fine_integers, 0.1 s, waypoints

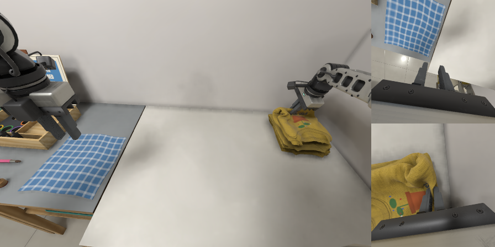R 536 -606 882, 29 -7 -96, 92 -25 30, 7. L 407 205 1041, 0 0 -100, -21 -98 0, 28. Base. Head -12 43. Camera 121 -17 1290, 72 -15 -68, -21 -98 0
53644,-60625,88163,22940,17627,2686,661,40732,20503,104090,31232,-3351,-51,2782,0,0,0,-2102,7490

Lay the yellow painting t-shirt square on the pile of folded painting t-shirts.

53625,-60648,88108,22908,17627,2708,3261,40736,20520,104090,31237,-3305,-51,2782,-1,-2,-2,-2075,7386
